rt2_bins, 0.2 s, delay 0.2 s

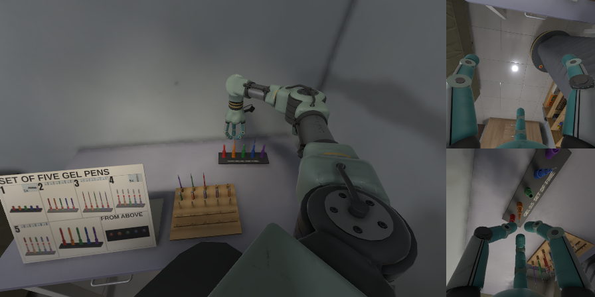R 512 -559 156, 0 1 -100, -72 70 0, 16, tips 0 -16 146, 14 8 147, -14 8 147. L 359 268 370, 0 1 -100, 0 -100 -1, 142, tips 0 82 147, 71 -41 147, -71 -41 147. Base. Head -45 42. Camera 85 -60 668, 52 -52 -67, -71 -71 0

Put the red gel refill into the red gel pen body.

0 120 167 127 127 128 132 226 128 128 128 128 128 128 128 128 128 128 128 128 128 128 128 0 128 128 128 128 128 128 128 128 128 128 128 128 128 128
